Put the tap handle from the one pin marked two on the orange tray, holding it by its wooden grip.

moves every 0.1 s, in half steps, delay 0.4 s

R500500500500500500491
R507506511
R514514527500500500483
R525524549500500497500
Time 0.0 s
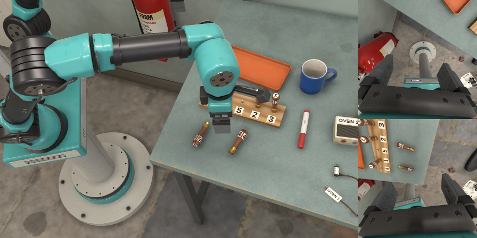C558 R496714386501600500494500400094 L466730509501600500494500400094

R537534566500500497489
R545544581500498497500
R547548585501498496490
R547552585501500496500
R547556582501500496500
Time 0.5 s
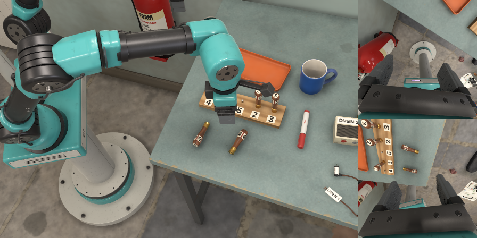C558 R501717394502600499494500400070 L466730509501600500494500400094

R545562581499498494500
R543566574
R539574566501500496500
R532578552501500496500
R523570535501500496500
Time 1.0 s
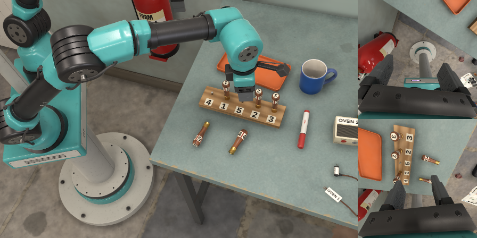C558 R514731416505600500495500400056 L466730509501600500494500400094

R515554517
R506532505
R502514501
hold
hold
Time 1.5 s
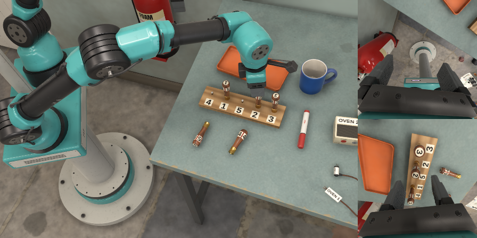C558 R523751430508600500496500400056 L466730509501600500494500400094

R500502500
R500512500498498499500
R502526501
R503540500
R504548501
R503546500
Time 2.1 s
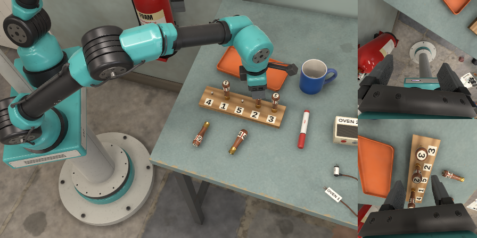C558 R523754431509600500496500400056 L466730509501600500494500400094

R503544500
R503534500
R503522500
R501512498
hold
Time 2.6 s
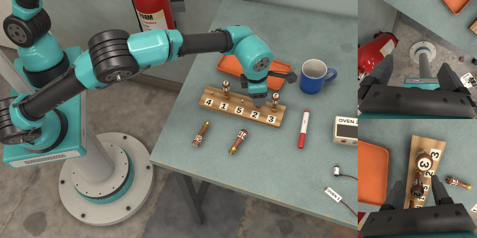C558 R524765431509600499497499400056 L466730509501600500494500400094

hold
R499500502500500500460
R499500502500500500460
R500500500500500500460
R500500500500500500460
R500500500500500500463
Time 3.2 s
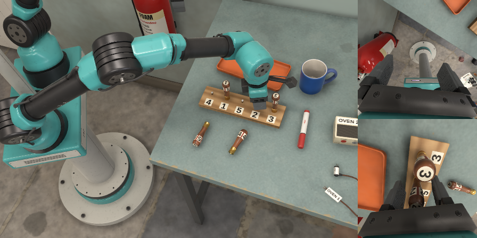C558 R525769430509600499497500400056 L466730509501600500494500400094

hold
hold
hold
hold
hold
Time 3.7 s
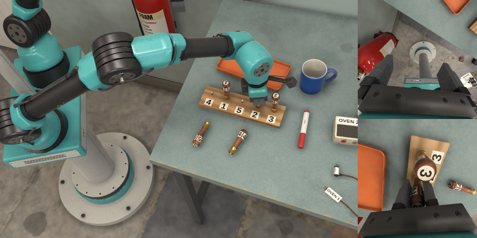C558 R524770431509600499497500400024 L466730509501600500494500400094

R500492500
R500482500
R500470500
R500464503
R502460517
R499460536
R498470563
R497482583
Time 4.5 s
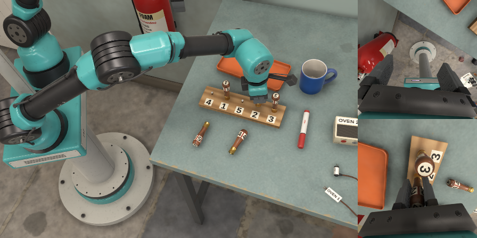C558 R524766431509600499497499400024 L466730509501600500494500400094

R497496596
R497504598
R497516598
R496524590
R498532573
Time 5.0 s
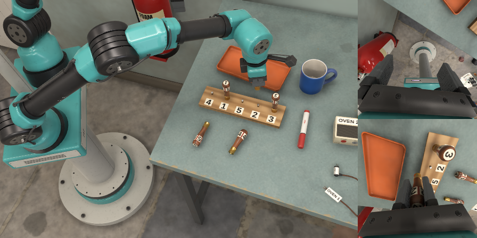C558 R524758443509600499496500400024 L466730509501600500494500400094

R499536556
R499536533
R500530516
R501516506
hold
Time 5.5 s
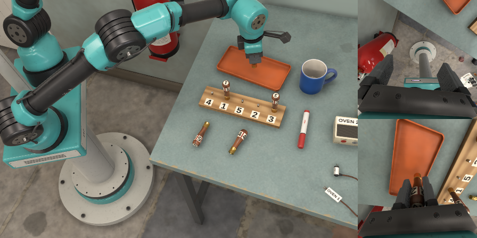C558 R524762468509600499496499400024 L466730509501600500494500400094

hold
hold
R500502500
R500508500
R500512500
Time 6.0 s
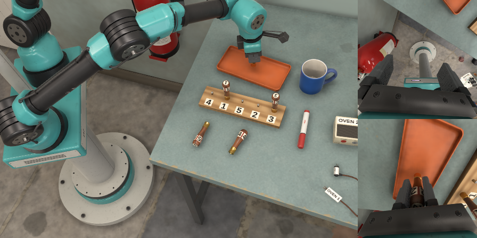C558 R524768473509600499497500400024 L466730509501600500494500400094

R500512500
R500510500
R501510498
R501510498
R500508500
R499506502
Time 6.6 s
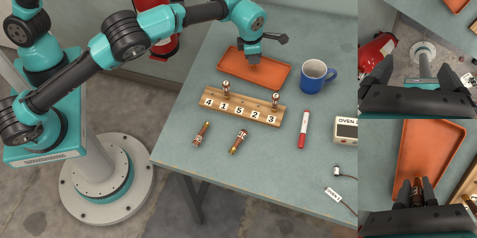C558 R524771473509600499497500400024 L466730509501600500494500400094

R500504500
R500504500
R500506500
R500508500
R500500500
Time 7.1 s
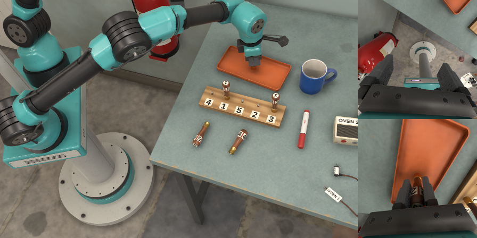C558 R524773473509600499497500400024 L466730509501600500494500400094

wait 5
R498500499500500500526
hold
R500500500
hold
hold
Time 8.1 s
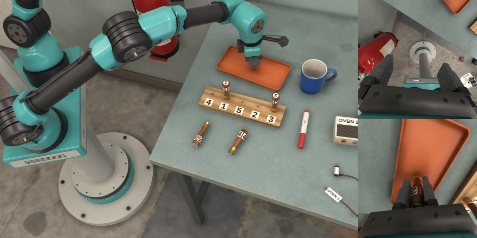C558 R524773473509600499497500400024 L466730509501600500494500400094

hold
R500492500500500500540
R497478500500500500540
R497460500500500500540
R496446499500500500536
R494432501
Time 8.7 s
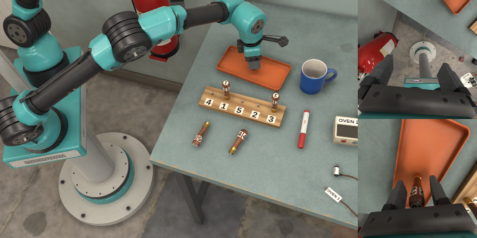C558 R524773473509600499497500400050 L466730509501600500494500400094

R494416501
R494416501
R496424502
R497440500
R498456499
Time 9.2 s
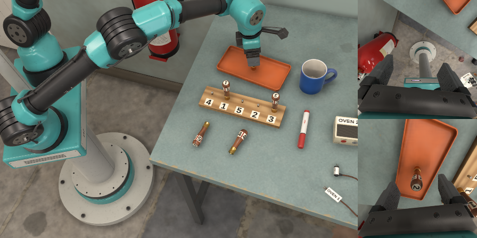C558 R523761472509600499496500400085 L466730509501600500494500400094

R500470500
hold
R500498500
hold
hold
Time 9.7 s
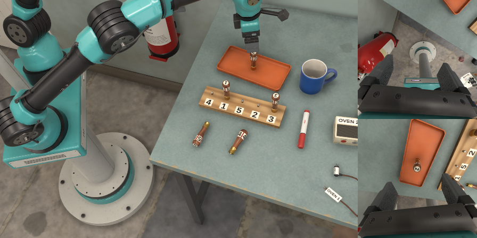C558 R522743472509600499496500400094 L466730509501600500494500400094

R500500500
hold
hold
hold
hold
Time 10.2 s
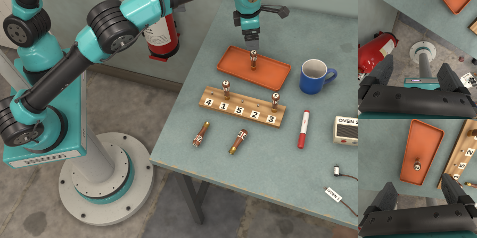C558 R522741473509600499496500400094 L466730509501600500494500400094

hold
hold
hold
hold
hold
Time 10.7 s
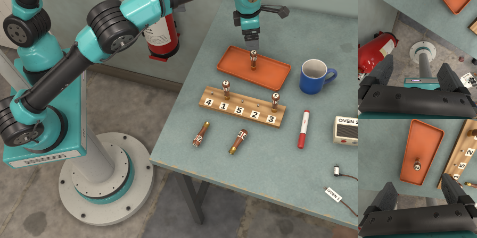C558 R522741473509600499496500400094 L466730509501600500494500400094

done
